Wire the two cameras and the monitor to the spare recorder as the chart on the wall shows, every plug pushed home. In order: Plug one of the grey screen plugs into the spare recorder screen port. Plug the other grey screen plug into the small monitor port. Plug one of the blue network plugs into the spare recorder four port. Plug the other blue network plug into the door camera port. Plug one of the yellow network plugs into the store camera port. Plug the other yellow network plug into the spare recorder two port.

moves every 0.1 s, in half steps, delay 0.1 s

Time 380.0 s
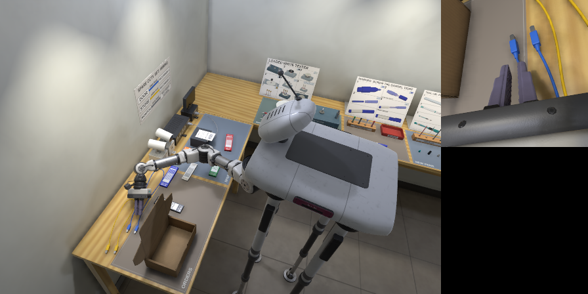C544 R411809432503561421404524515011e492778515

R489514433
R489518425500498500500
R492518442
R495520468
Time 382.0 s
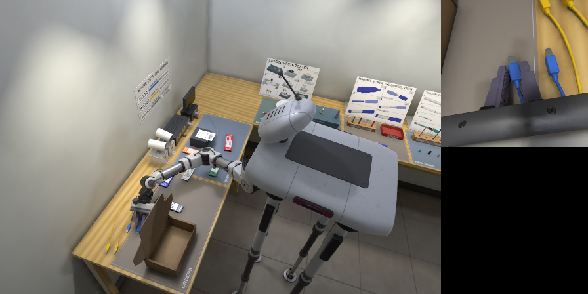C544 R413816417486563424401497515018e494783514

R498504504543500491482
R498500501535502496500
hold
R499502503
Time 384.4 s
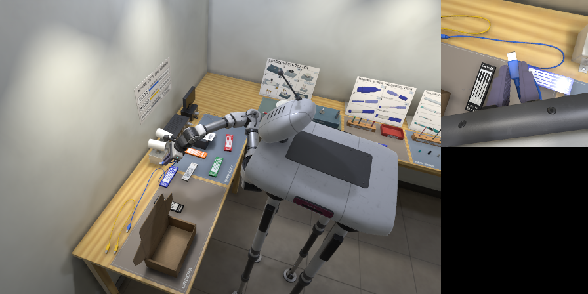C544 R440772492439579493490500599014e553730538

R532534623502558499500
R528540620502552499500
R525544618502544499500
R518552614500536500500
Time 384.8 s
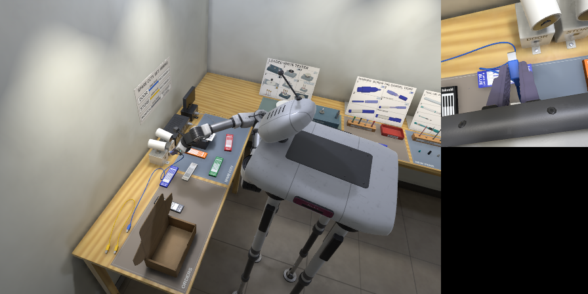C544 R446780518442579518531500595014e565730537

R513558610500528500500
R510562605502520499500
R506564601502516499500
R505562599500510500500
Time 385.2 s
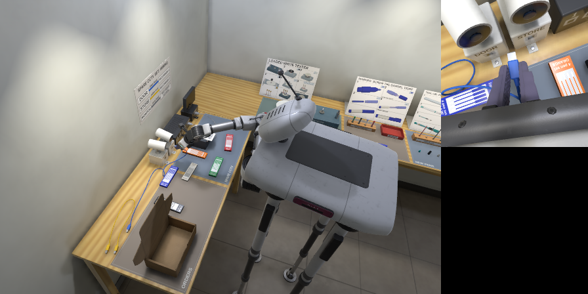C544 R449792541446579529548500588014e569737538

R506556598501506502500e508532502
R511544595
R514534591500498500500
R517524589500492500500
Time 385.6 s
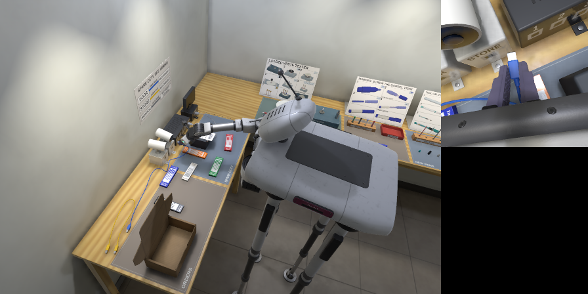C544 R451802560447579532552500586014e571744539

R520514586502488499500
R522508582502488499500
R524506576502488499500
R522506573504488500500
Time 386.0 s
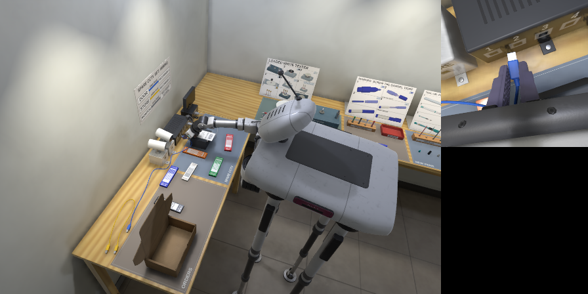C544 R455806580446579527544500590014e572748538

R521504569506488499500
R519504565506488499500
R519504561505488497500
R518504550505490497500
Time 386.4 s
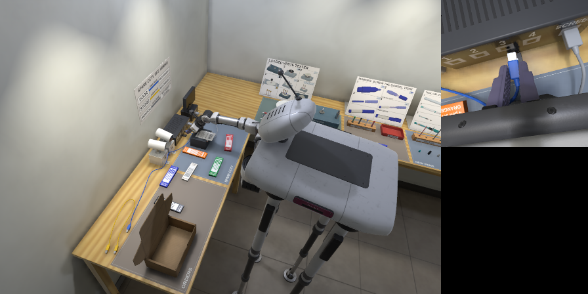C544 R460808595444579525536496593014e572752539

R512502537504494500500
R507500519503496501500
hold
hold
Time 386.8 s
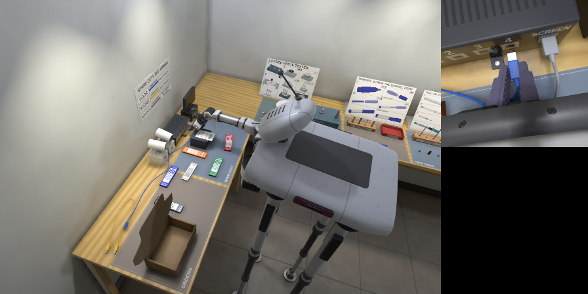C544 R462808601443579524532494595014e571755539

hold
hold
R497502502496500500500
R490504503491500501500
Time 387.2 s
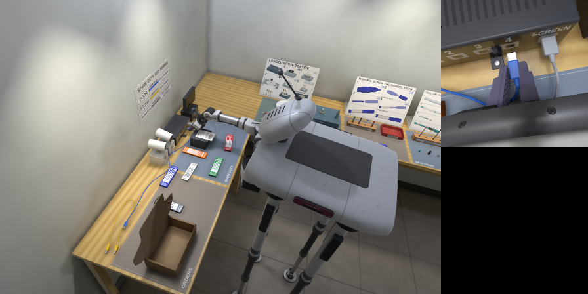C544 R462808601443579524532494595014e571754539

R489504504
R490502503
R490500503
R490500503
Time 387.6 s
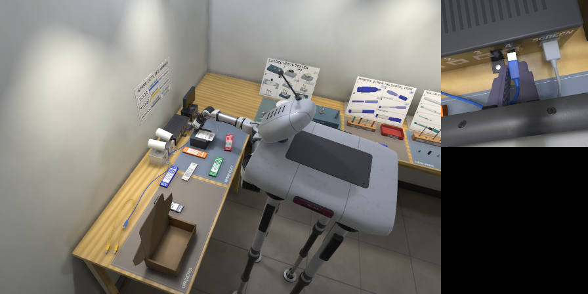C544 R460809602443579521532497595014e568756540

R489500504
R487500505
R482500508
R481500507
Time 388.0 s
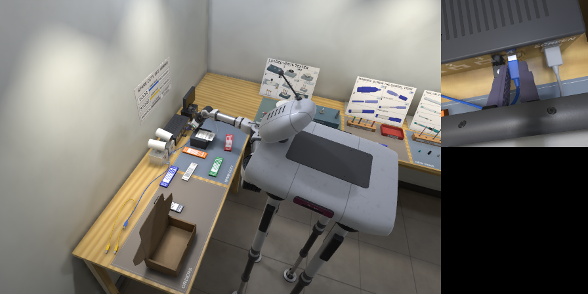C544 R458809603443580521531498595014e566756540

R479500508
R477500509
R487500505
R495500503
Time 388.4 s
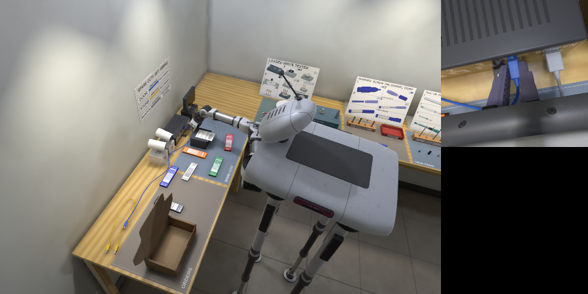C544 R456809603444580520531498595014e563755540

R501500502
R504500500
hold
hold
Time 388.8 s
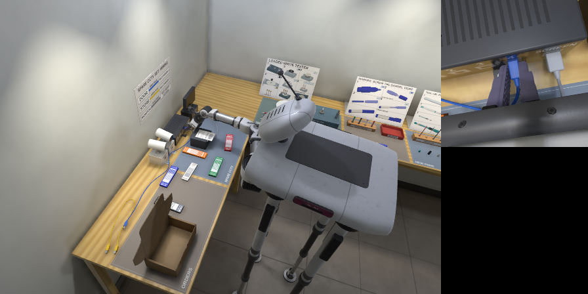C544 R456809603443579521532497595014e564756540

R498500501
R495500503500500500510
R495500503
R495500503
hold
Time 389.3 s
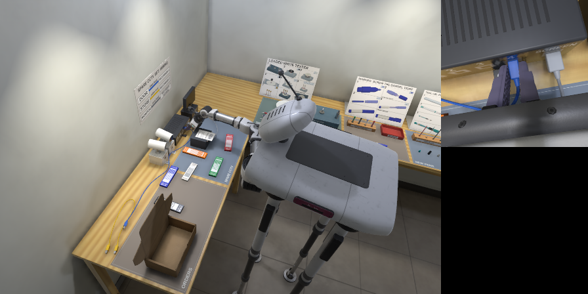C544 R456809603443579521531498595014e564756540

hold
hold
R503496498
R523480491
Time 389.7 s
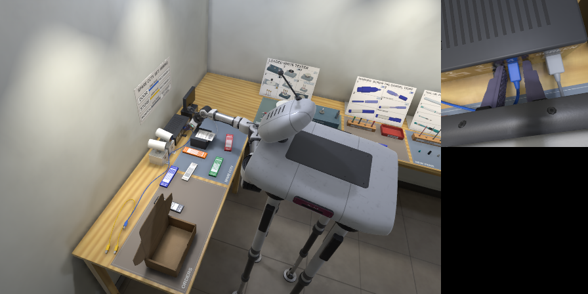C544 R456809604443579521532497595024e563756540

R538464478500498500500
R522452443499486503500
R496452410499474503500
R479466385500466504500
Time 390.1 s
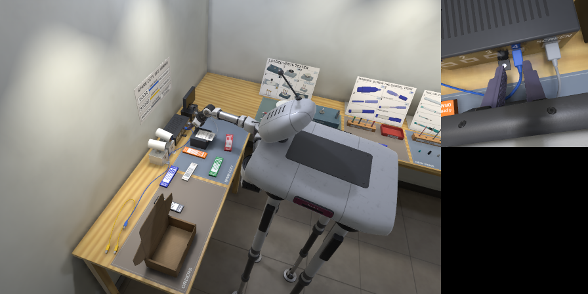C544 R461803600442579521530497595024e571753539

R474478372500464504500
R477488365499462505500
R482492362499462505497
R487498362498462504500
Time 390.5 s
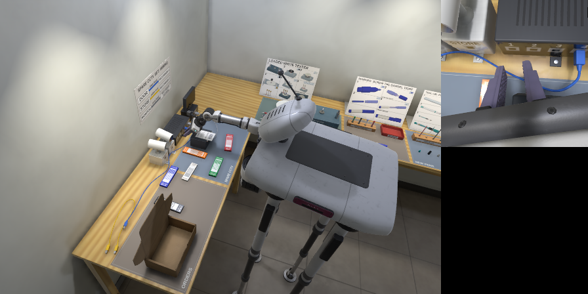C544 R456796571436576504503497600024e578752537

R489500363498462504500
R488500364496464505500
R485500363496464505495
R478502363496462505500
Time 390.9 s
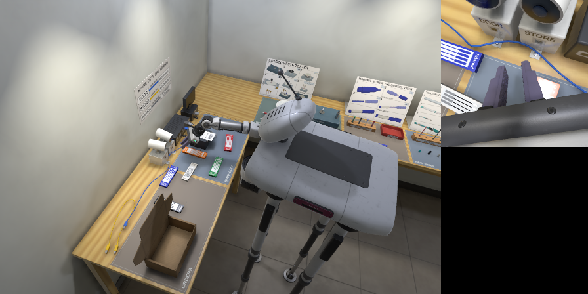C544 R454795542434574486477498597021e581755536

R471502367496460505500
R461500370496460505500
R452500373496460505497
R441500379496460505500
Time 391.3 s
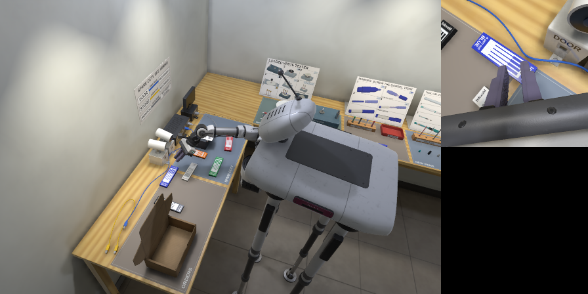C544 R447795514439571466450498587018e573759538

R433500384496460505500
R424498389495460503500
R416498396495462503497
R412502401495462503500
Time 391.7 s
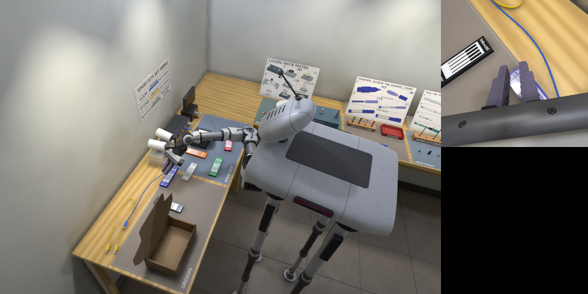C544 R433795489450568447427499568015e550763541

R412504401495462503500
R413504398495462503500
R416508399495464503500
R423516396495464503500
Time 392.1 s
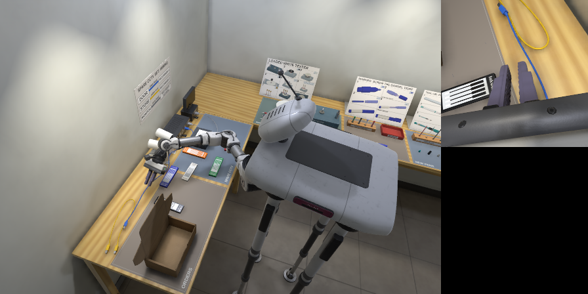C544 R414796467467565432410500544012e519767534

R434524395497464502503
R449534405497470502500
R465538421497478502500
R480538447498488501500
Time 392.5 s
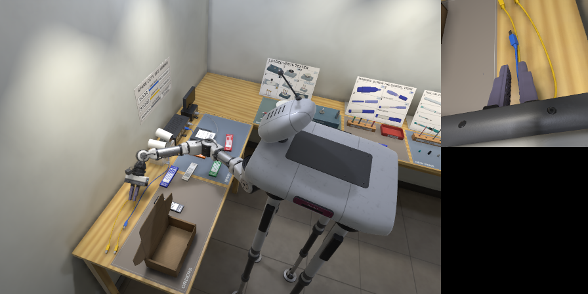C544 R401800448483563424402500521012e494771518

R492534470500496500495
R497520490500500500500
R499508498
R500500500
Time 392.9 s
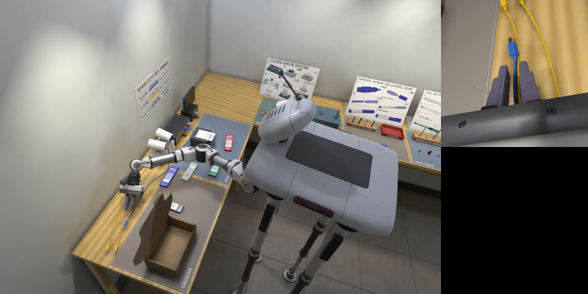C544 R397808437490562422401500513015e488774512

hold
hold
hold
R495506468
R492512435
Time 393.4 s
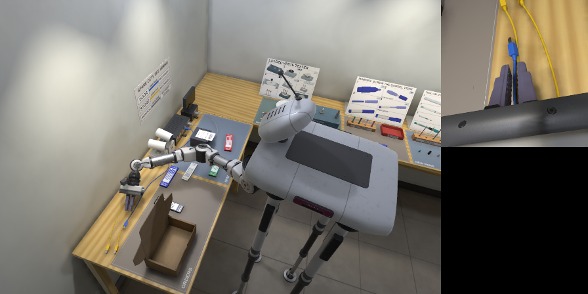C544 R397808437489562422401500514010e488774512

R493516428
R494518446
R497524471
R501526490
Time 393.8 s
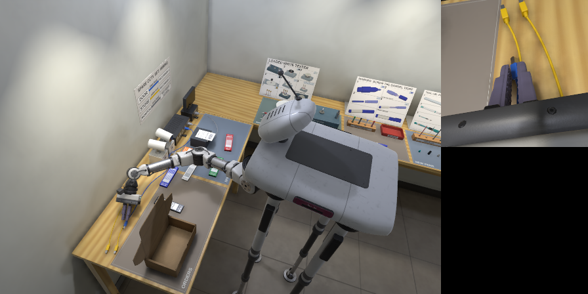C544 R396811424490562422401500513010e484776507

R514518496500500507500
R527510496502500511507
R524510498502500508500
R509506499
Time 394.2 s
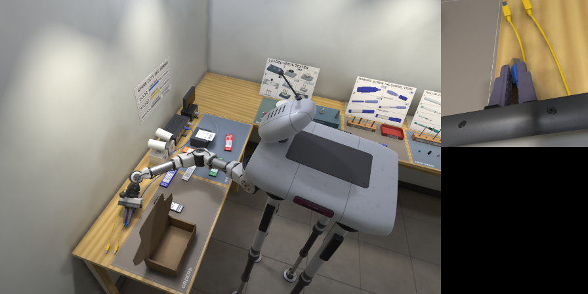C544 R398814423487561422401496514010e487778509

hold
R498504501
R492506502
R487508501
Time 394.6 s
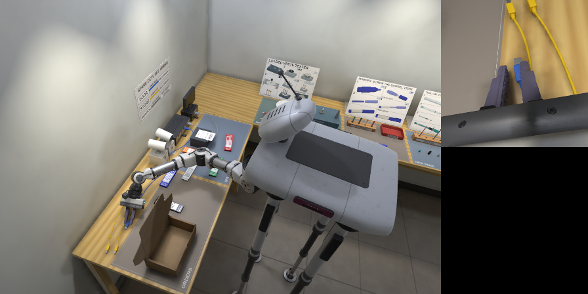C544 R399814423485561422401494514017e488779510

R487514501501498497500
R491514501500498496500
R497506502
hold
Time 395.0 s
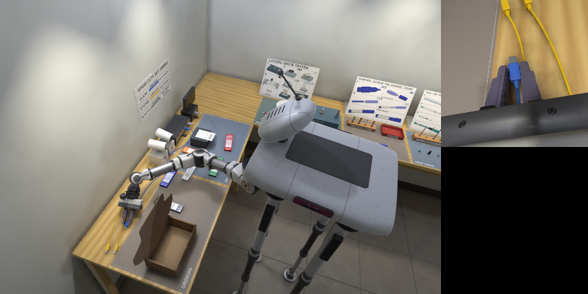C544 R397816423487561422401496513017e486779507

R500502500502502499491
R500502500502502499483
R500502500500500500500
hold
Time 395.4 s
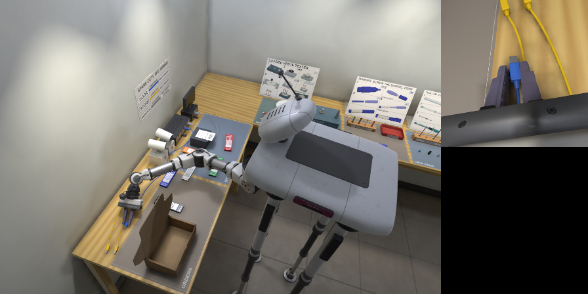C544 R397816423487562422401496514015e486779507

hold
hold
R505470504499502498500
R512436512499506498500
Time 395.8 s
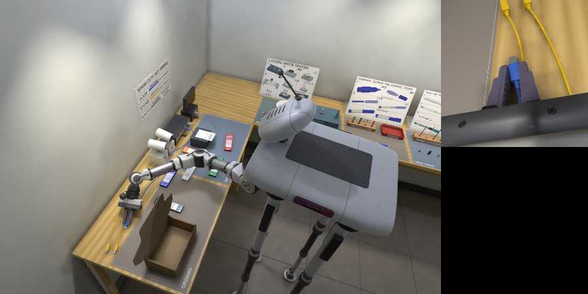C544 R397816423487561422401496514014e486779507

R527408531500516500500
R542396545499526498500
R550390554498530497500
R552392558498530497500
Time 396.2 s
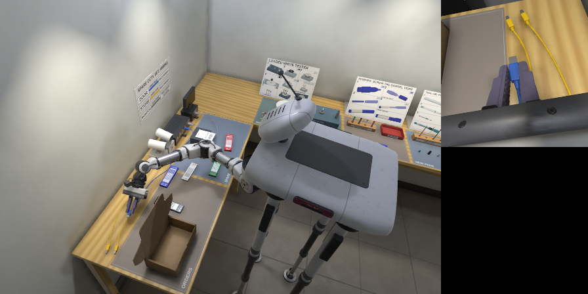C544 R404796430476561425404497528014e493771518

R556398565499532498500
R561406573497536499500
R564420583497542499500
R568436592499546498500
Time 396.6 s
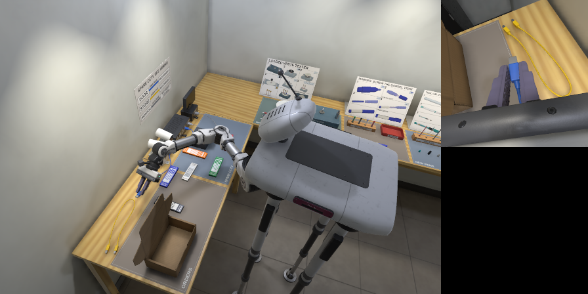C544 R416775445458561433415499552014e512756532

R570452600499550498500e644428536
R572468608499552498500
R572482611499552498500
R571494614500552500500
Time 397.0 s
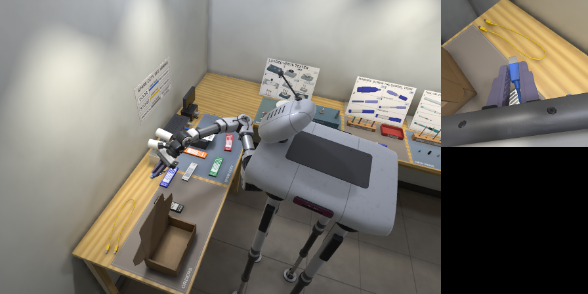C544 R432766467436561453440500580014e542741540

R567508616500554500500
R562520619500556500500
R555534618500556500500
R547548616500554500500e579510477
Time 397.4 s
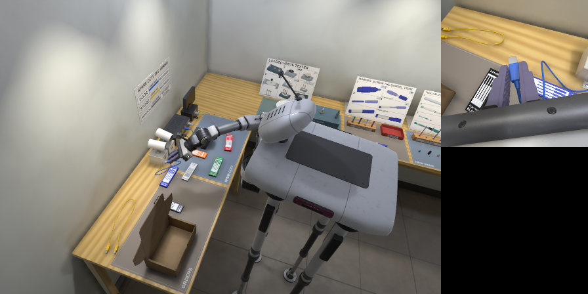C544 R446768492423561482477500597014e572733536

R531568609500552500500e546542492
R514586600500548500500
R500594588502542499500
R490592578502536499500
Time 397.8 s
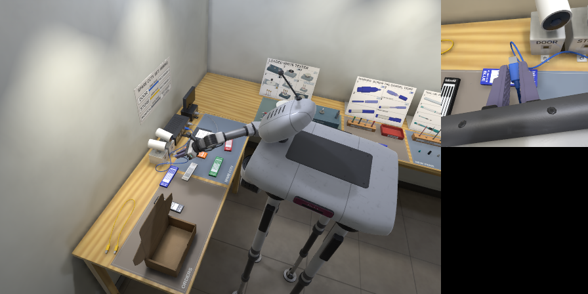C544 R452784514421560510513500599014e585741534

R479584563503528498500
R468576549503520498500e454562513
R459564533505512497500e445546513
R455552522505506497500
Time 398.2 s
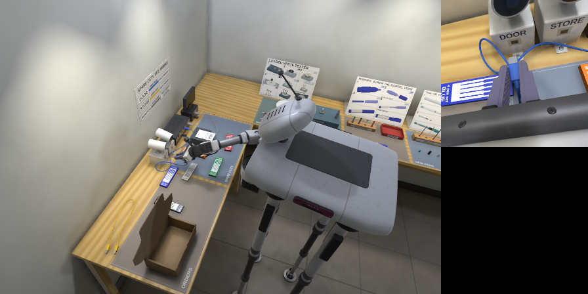C544 R447800527425560526531498595014e579758537

R459540513505504497500
R468528509
R483516503
hold
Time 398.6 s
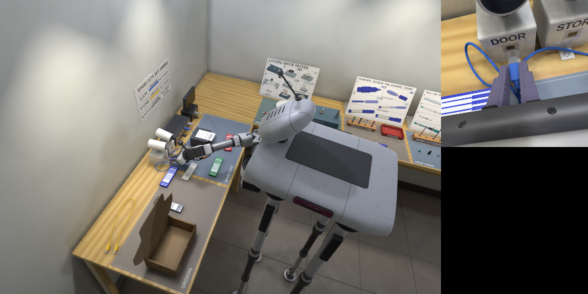C544 R439808530426561529534495594014e569765539

hold
R500500500
R498500501
R493498504498498501500
R487494505497498502500
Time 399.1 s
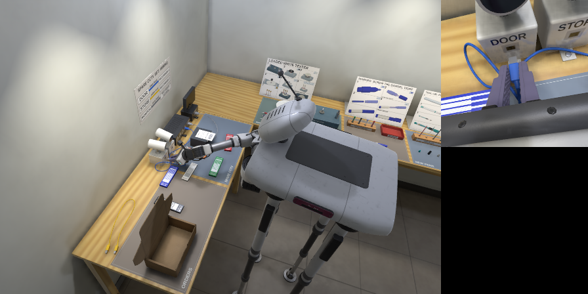C544 R439808530426561529533495594014e568766539

R485494506497498502500
R489498504
R490500503
R490500503
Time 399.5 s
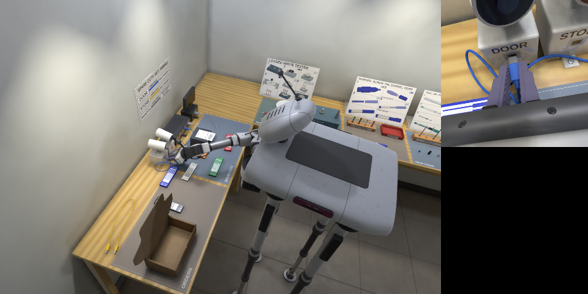C544 R436808531425561527532497595014e567765539

R489500504
R486500504
R482500506
R481500507e483496503
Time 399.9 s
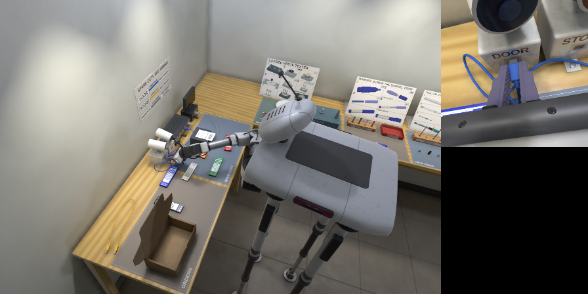C544 R434808532425561527532498595014e565765539

R481500507e483494503
R482500508
R491500505
R497500502
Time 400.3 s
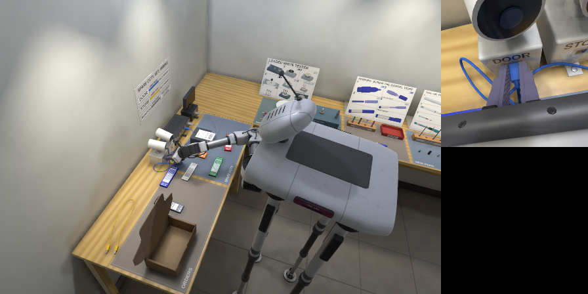C544 R432808532426562527532498595014e562764540

R501500502
R504500500
R506500499
hold
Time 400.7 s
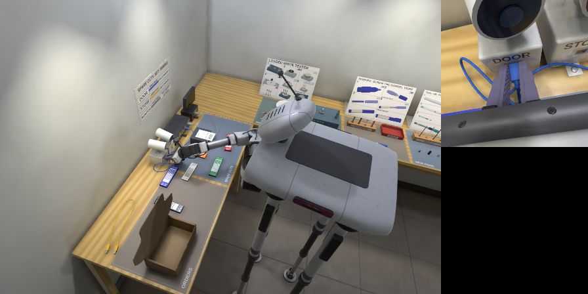C544 R432808532425560527532498595014e563765540

hold
R500500500
R497498502500500500510
R495498503
hold
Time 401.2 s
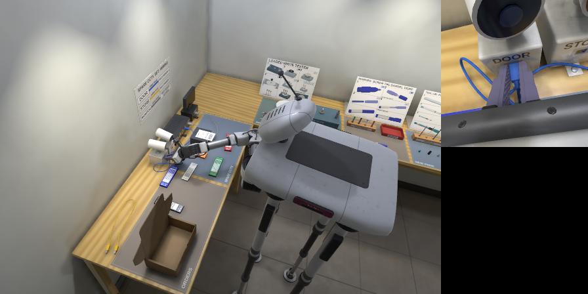C544 R432808532425560527532498595014e563765539

hold
hold
hold
R503498498
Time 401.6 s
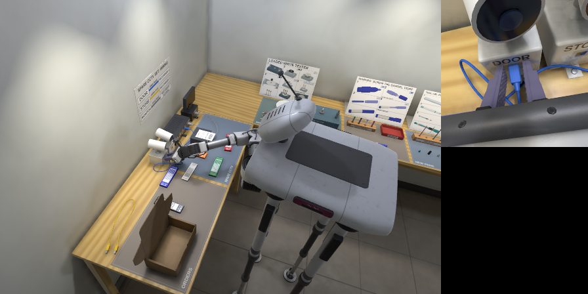C544 R432807533425560527532498595024e563765540

R523482491
R539460480500498500500
R526438453500486500500e526446501
R500430424500470500500e500426504
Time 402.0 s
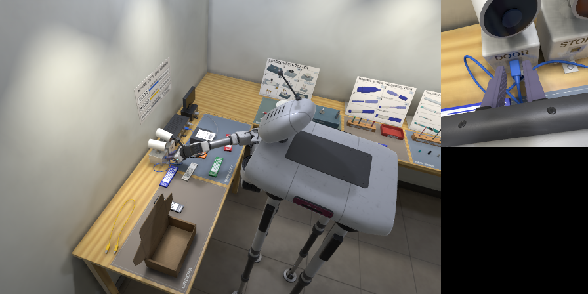C544 R436803531425560527532498595024e567763539

R474442400499458498500
R458462384499450498497
R449476377498446501500e433452504
R449486372498444501500e422452501
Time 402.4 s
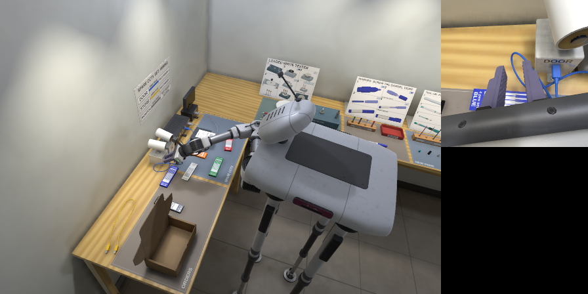C544 R432791511421561505504497600024e562749540

R449492372498444501500e413456498
R449496372498444501495
R450496374498444501500
R450498374498444501500
